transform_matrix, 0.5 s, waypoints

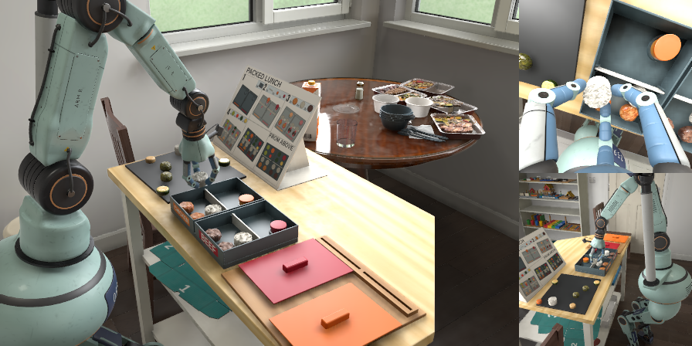R 284 228 98, 8 20 -98, 16 -97 -18, 35, tips 0 -40 147, 17 8 148, -16 9 148. Base. Camera 196 -1033 752, 18 88 -45, 98 -20 0
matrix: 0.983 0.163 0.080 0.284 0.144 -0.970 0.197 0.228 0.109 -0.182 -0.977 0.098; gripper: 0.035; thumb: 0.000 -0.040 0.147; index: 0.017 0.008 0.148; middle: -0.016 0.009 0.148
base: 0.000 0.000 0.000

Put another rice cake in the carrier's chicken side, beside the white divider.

matrix: 0.985 0.151 0.086 0.284 0.132 -0.971 0.200 0.210 0.114 -0.186 -0.976 0.084; gripper: 0.020; thumb: 0.000 -0.037 0.147; index: 0.015 0.006 0.148; middle: -0.015 0.007 0.148
